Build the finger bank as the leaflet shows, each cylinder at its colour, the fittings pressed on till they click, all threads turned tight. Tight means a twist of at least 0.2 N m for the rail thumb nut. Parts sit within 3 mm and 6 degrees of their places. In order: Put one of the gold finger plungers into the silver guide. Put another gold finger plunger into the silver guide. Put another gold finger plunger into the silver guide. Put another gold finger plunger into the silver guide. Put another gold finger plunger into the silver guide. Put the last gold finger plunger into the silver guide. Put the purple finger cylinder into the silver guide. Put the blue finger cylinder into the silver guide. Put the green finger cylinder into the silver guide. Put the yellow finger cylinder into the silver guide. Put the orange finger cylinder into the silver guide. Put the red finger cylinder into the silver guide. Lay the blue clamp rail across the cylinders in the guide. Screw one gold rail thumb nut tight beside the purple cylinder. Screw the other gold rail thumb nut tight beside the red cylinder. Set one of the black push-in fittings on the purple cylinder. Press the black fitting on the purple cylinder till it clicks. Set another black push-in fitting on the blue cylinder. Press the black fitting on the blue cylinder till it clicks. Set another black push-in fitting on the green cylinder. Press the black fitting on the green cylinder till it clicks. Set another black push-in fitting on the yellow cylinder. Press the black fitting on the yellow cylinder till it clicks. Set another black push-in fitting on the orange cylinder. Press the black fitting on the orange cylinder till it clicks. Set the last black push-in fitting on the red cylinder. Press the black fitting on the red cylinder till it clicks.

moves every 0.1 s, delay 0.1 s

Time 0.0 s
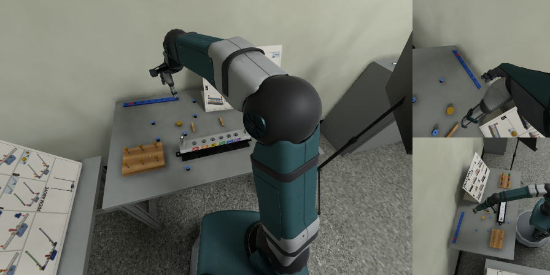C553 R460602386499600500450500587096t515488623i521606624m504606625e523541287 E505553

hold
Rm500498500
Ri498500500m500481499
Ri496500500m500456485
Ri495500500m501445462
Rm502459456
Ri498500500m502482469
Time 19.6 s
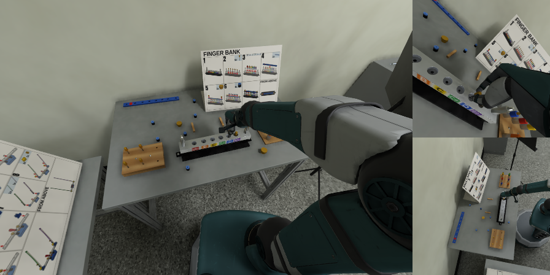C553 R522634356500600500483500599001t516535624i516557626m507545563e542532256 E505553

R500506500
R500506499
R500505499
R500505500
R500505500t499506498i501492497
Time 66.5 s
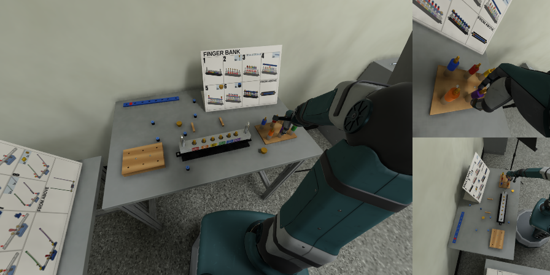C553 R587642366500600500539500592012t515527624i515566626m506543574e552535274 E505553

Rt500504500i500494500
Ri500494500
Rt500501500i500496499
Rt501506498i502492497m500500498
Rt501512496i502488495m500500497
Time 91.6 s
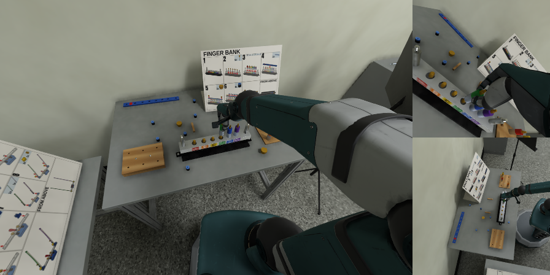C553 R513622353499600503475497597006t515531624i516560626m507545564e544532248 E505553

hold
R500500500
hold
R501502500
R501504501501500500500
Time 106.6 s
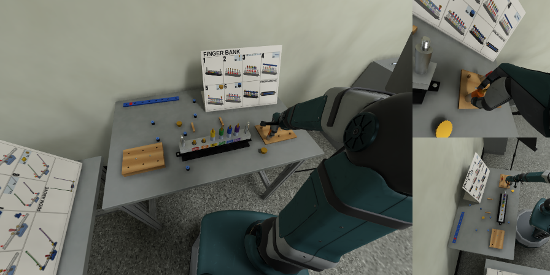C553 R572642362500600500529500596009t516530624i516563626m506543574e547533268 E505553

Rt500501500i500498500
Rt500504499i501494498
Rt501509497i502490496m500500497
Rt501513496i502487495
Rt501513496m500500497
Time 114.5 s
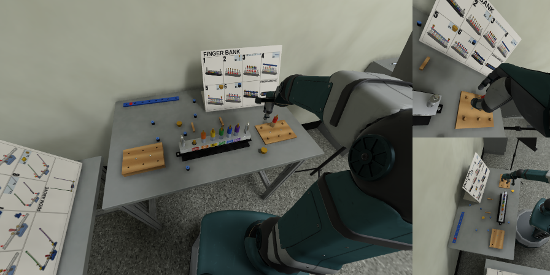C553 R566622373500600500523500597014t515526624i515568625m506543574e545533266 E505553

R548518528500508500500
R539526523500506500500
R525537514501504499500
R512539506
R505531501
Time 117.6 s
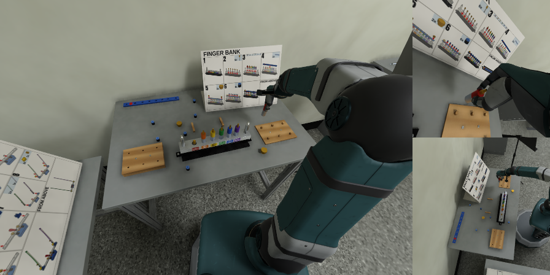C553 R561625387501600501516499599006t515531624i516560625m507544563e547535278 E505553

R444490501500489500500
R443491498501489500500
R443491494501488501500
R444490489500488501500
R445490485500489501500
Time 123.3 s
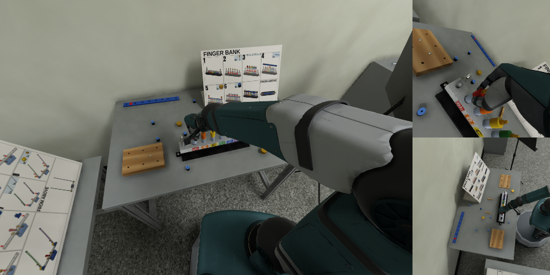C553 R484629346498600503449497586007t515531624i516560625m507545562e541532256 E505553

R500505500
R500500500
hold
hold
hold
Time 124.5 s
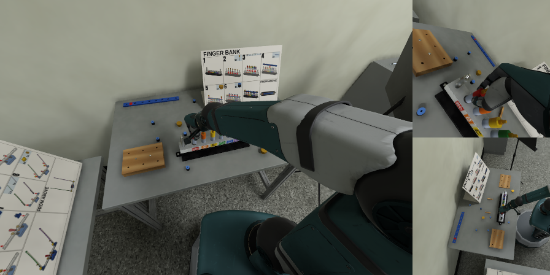C553 R484628346498600503449496586007t515531624i516560625m507545562e542532256 E505553

hold
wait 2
R499501500
R499503500
R499505500
R499505500
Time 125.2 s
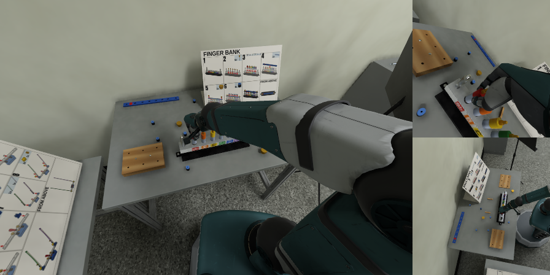C553 R484629346498600503449497586007t515531624i516560625m507545562e541532256 E505553

R500505500
R500505500
R500504499
R500504499
hold
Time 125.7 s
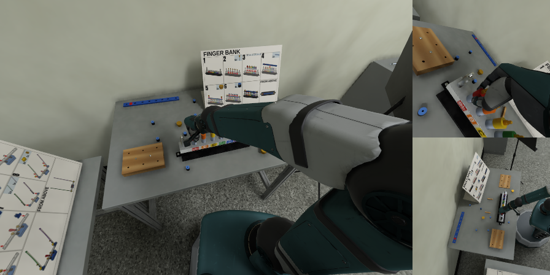C553 R484632346498600503449497586007t515531624i516560625m507545562e541532258 E505553

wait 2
Rt501506499i501495499
Rt500501500i500499500
Rt500498500i500502500
Rt500496500i500504500
Rt500496500
hold
Rt500499500i500503500m500499503
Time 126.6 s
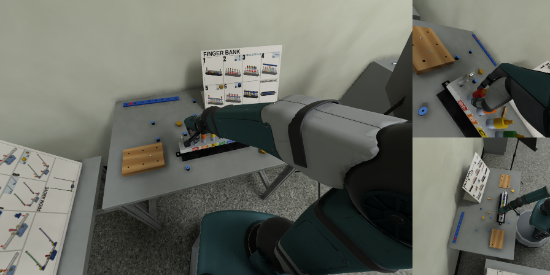C553 R484632346498600503449497586013t515527624i516564626m507545562e540532258 E505553

Rm500499506
R500496500
R500490500m500500505
R500480500i499501500m500501504
R500468500
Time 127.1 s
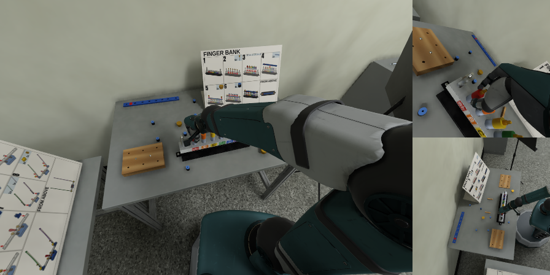C553 R484629346498600503449497586014t515526624i516567626m507544569e542532255 E505553

R501464500m500500502
R500466500m500500502
R500477500
R500490500m499500502
hold
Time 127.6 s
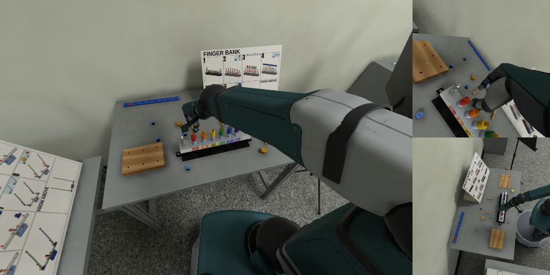C553 R484613346498600503449496586015t515526624i515568626m507544572e545532250 E505553

R500500500
Rm500500501
Rt500499501i500502501
Rt500491502i500511502
Rt500478502i500524501
Rt500468499i500531498
Rt501471497i501526496
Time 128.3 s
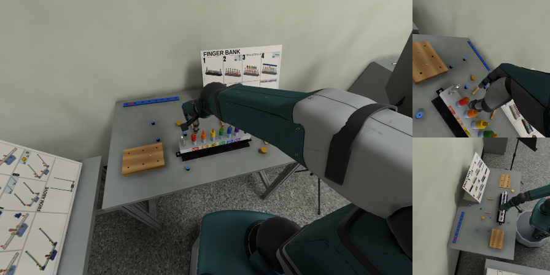C553 R484613346498600503449497586038t515512626i515586628m506544574e545532250 E505553

hold
Rt500492498
hold
hold
B504500505
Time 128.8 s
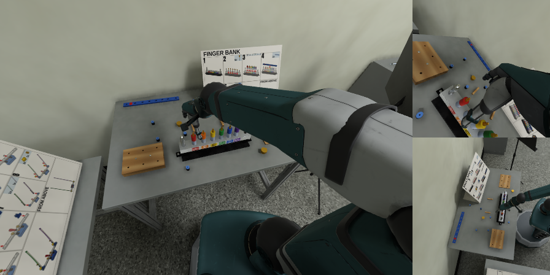C553 R484613346498600503449497586072t515488623i516606624m506544574e545532250 E505553

B514500519
B527501536
R499501502 B534501546
B532501543
B522501529
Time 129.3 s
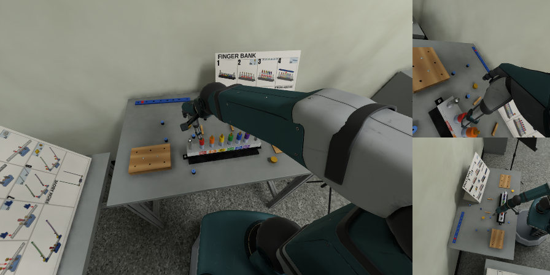C553 R484614346498600503449497586072t515488623i516606624m506544574e545532249 E505553

R500499498
R501499499
hold
hold
hold
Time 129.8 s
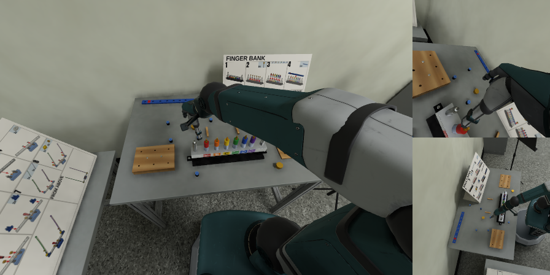C553 R484613346498600503449497586072t515488623i516606624m506544574e545532250 E505553

hold
R495504511500502501500t500503501i499497501
R489509524499504502500t500512502i499488502
R483513536499505503500t500511501
R480515543499506504500t500512500i500488498
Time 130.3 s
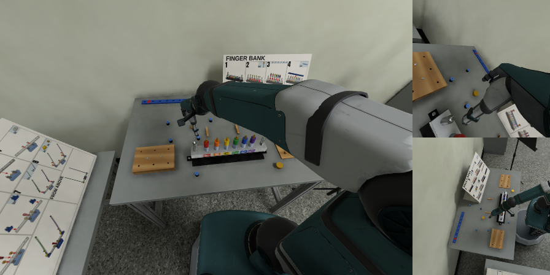C553 R480617355496600502453497588057t515497625i515595626m506544574e540532259 E505553

R479517546499507505500t500509496i500490492
R478518547499507505500t500510490i500488485
R478517547499507505500t500512483i501489485
R478517548500507505500i501491490
R479517548500507506500t500505492i501497496
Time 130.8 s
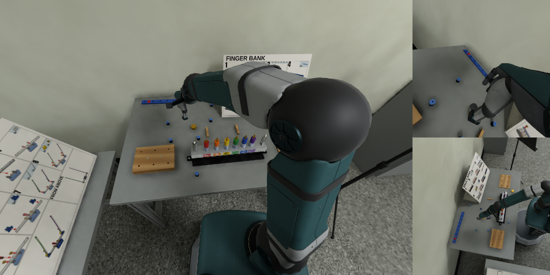C553 R468626379488599500465496594031t516514610i516577609m506544574e526539283 E505553

R479517547500507506500t500504497i500498499
R479517547499507505500t500501500i500499499
R479517548499506505500t500503499i500495499m500500499
R478518548500506505500i500499500m500500501
R479519547500506506500t501502499
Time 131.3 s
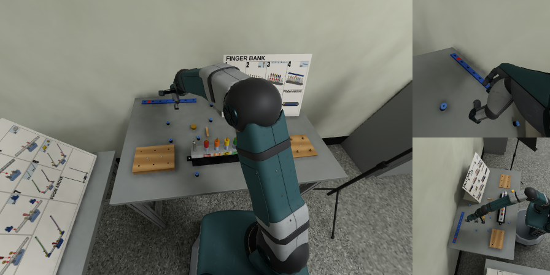C553 R456635404479598499477496597025t516518607i517573607m506544574e516554305 E505553

R479520546500507506500m500500501
R479522546499506506500i500501500
R480525544500506505500
R481527541500505505500
R487528529500504504500
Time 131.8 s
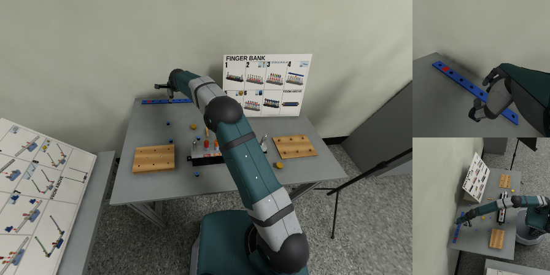C553 R444647428471596499488497599025t517519606i516574607m506544575e507582323 E505553

R493527515
R498516506
hold
hold
R500499500
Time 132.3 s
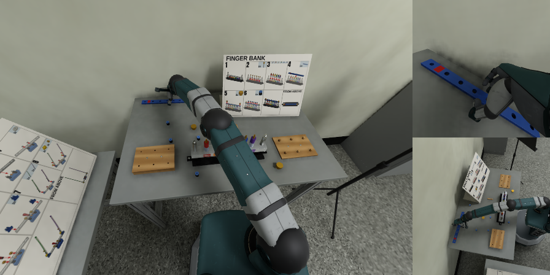C553 R443655432469595500490497599025t517519606i516574607m506544575e505591326 E505553

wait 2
R500501500
R500503500
R499505500
R499506500
R500506500
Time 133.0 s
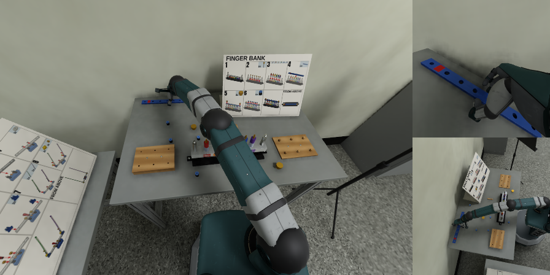C553 R442656432469595500489497599025t517519606i516574607m506544575e505592326 E505553

R500505500
R500505500
R500506500
R501505499
R500500500
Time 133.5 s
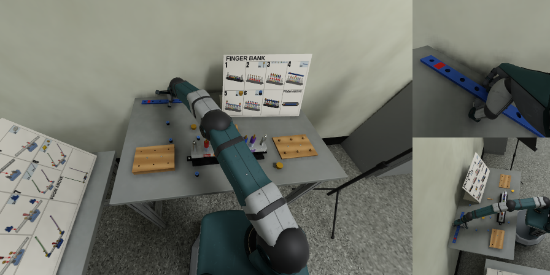C553 R442658432469595500489496599024t517520606i516574607m506544575e505593327 E505553

hold
hold
hold
R501500500
hold
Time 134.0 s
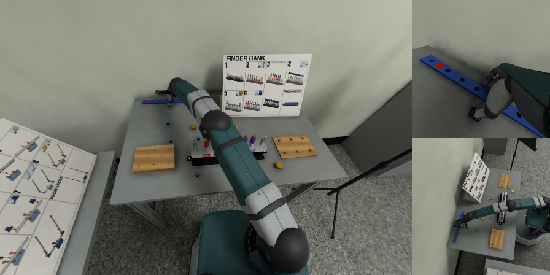C553 R442658432469595500489497599024t517520606i516574607m506544575e505593327 E505553

Rt500504500i501495500
hold
Ri500495500
Ri500495500
Rt500503500i500495500
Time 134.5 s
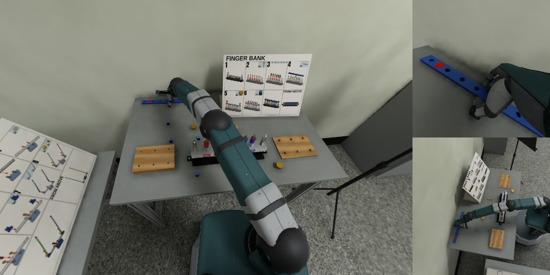C553 R442658432469595500489497599018t517523606i517568608m506544575e505593327 E505553

Ri500495500
Rt500503500i500501500
Rt500499500i500499499
Rt500503499i501495498m500500498
R500501500t501507498i502491497m500500497
Rt501509497i502490496m500500497
R499502500t501510497i502490496m500500497
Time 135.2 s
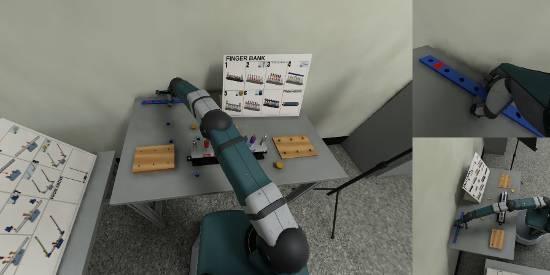C553 R442658432469595500489497599013t517526606i518565607m506544572e505593327 E505553

R499503500m500500497
Ri501489496m500500497
Rm500500497
hold
R500503500m500500497
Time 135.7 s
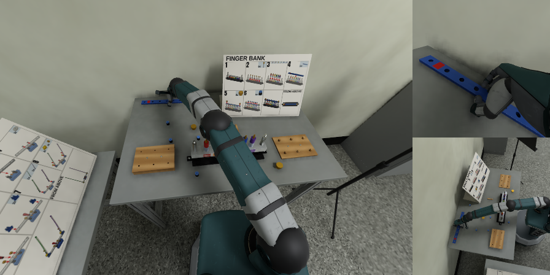C553 R442658432469595500489496599013t517527607i517565608m506544567e505593327 E505553

hold
Rm500500497
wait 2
R500498500m500501498
R500493500
R500486500
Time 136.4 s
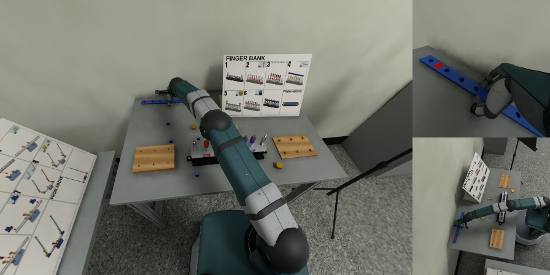C553 R442657432469595500489497599013t517527607i517565608m506545563e505593326 E505553

R501479500501500501500
R501467500502500501500
R501456500502500501500
R500449500502500501500
R500448499502500501500
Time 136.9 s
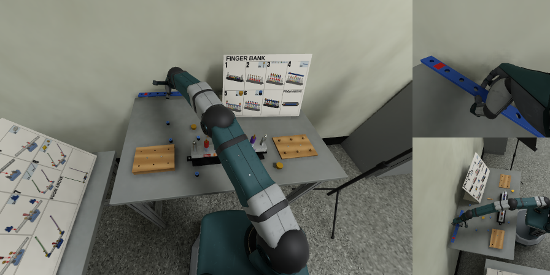C553 R442639432468595503490494599013t517527607i517565608m506545562e506585324 E505553

R500448499502500501500
R501449499502500501500
R501457500502500501500
R500468500
R500482500
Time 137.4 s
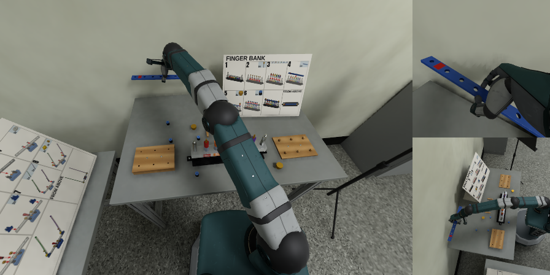C553 R442615432466594506490490599013t518527607i517565608m506545562e507581323 E505553

hold
hold
hold
R498495489500499500500
R497492477500498500500
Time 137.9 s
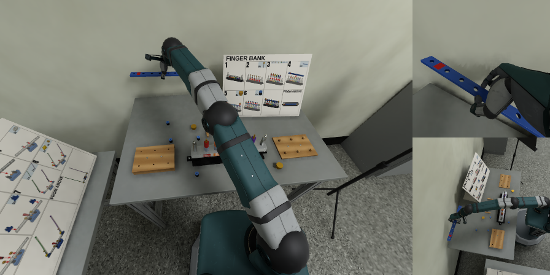C553 R442614430466594505489490599013t518527607i517565608m506545562e507579321 E505553

R496491463500497500500
R495495455500496500500
R494498450500496500500
R494499448500495500500
R494501449499495500500
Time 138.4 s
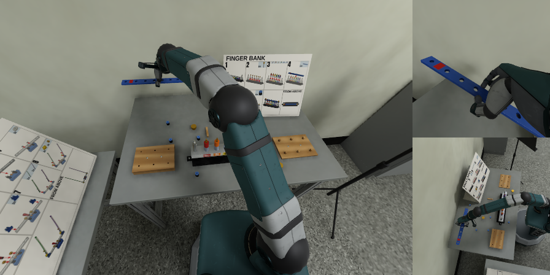C553 R439611407465594504482489598013t518527607i517565608m506545562e512554303 E505553

R493502449499495499500
R493502448499494499500
R493502448499494499500
R492502449499494500500
R492502449499493500500
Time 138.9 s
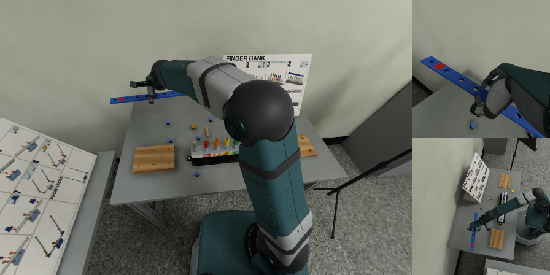C553 R436613380465594500472489596013t518527607i517565608m506545562e517542287 E505553

R492502449499493499500
R492502450499493500500t500510495
R493502458499494500500
R494501468499495500500
R496500482
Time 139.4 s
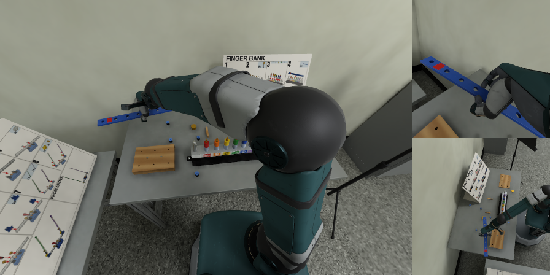C553 R433614357465594496462490592013t517527607i517565608m506545562e523537275 E505553

hold
hold
hold
hold
B498500495
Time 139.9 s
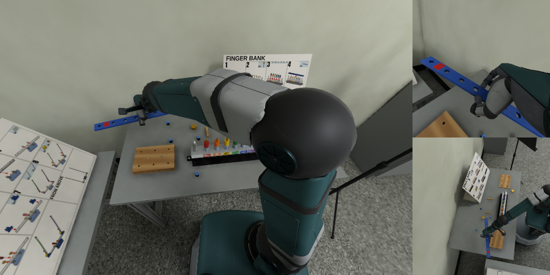C553 R432614355465594496461490592013t517527607i517565608m506545562e523537274 E505553

B494500485
B490500475
R501499500 B486500466
B482501458
B478501449
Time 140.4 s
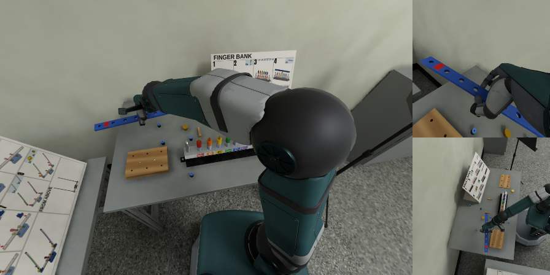C553 R433614356465594495461490592013t517527607i517565608m506545562e523537274 E505553

R501499500 B475501444
B473501437
B472501431
R501499500500500500500 B470502426
B469502423
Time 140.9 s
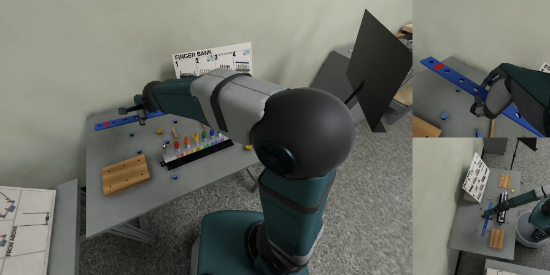C553 R433614356466594495461490592013t517527607i517565608m506545562e523537274 E505553

R501499500 B468502422
B469502424
B470502424
B472502428
B474502433
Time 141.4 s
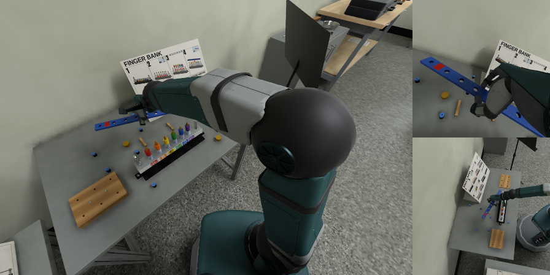C553 R433614356466594496462490592013t517527607i517565608m506545562e523537274 E505553

B476501440
B479501447
B482501455
R500500500 B486501463
B490500473
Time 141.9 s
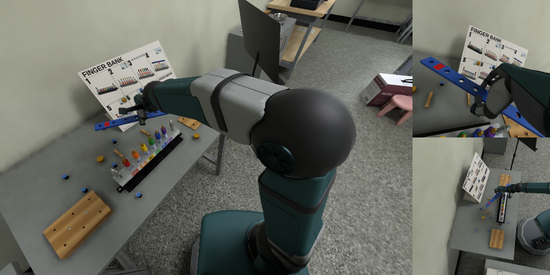C553 R433614356465594496462490592013t517527607i517565608m506545562e523537274 E505553

B494500483
R500499500 B499500492
R500499499 B509500497
B521500498
B533500495
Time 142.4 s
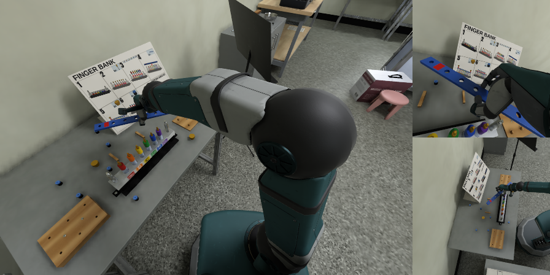C553 R433614356465594496461490592013t517527607i517565608m506545562e523537275 E505553

R500500502 B544500493
B553499494
B560499496
B563499498
B565499499
